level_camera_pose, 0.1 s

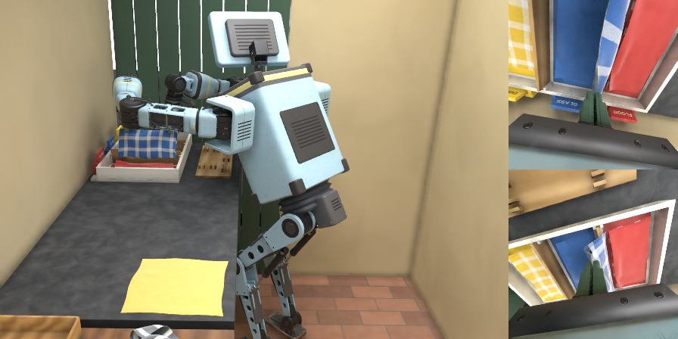R -346 607 2004, -14 99 0, 0 0 -100, 2. L -532 608 1998, -10 99 1, 0 1 -100, 2. Base. Camera 1569, 1 36 93, 100 -3 0
R414652751486599500500500400002 L367652749490599501500501400002 B500500500

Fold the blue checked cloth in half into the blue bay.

R414653752486599500500500400000 L367653751490599501500501400000
